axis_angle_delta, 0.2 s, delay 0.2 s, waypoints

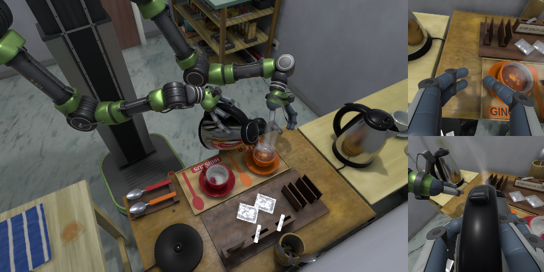R 445 349 198, 72 51 -47, 53 -84 -9, 15, tips 0 -10 145, 12 -21 108, -12 64 149. L 549 516 125, 69 -8 -72, -11 -99 0, 27, tips 0 23 146, 12 -21 147, -12 -21 146. Base. Camera 895 -50 865, -52 30 -80, 53 85 -3

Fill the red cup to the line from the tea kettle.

right position: -1.9 -10.0 0.8; rotation: -0.62 0.79 -0.01 2.1; gripper: 0.0; thumb: 0.0 1.7 -0.8; index: 0.0 -0.6 -0.6; middle: -0.1 -2.1 0.3
left position: -0.9 -7.6 0.2; rotation: 0.85 -0.51 0.12 0.9; gripper: 2.7; thumb: 0.0 0.1 0.0; index: 0.0 0.1 0.0; middle: 0.0 0.0 0.0
base: 0.0 0.1 0.0
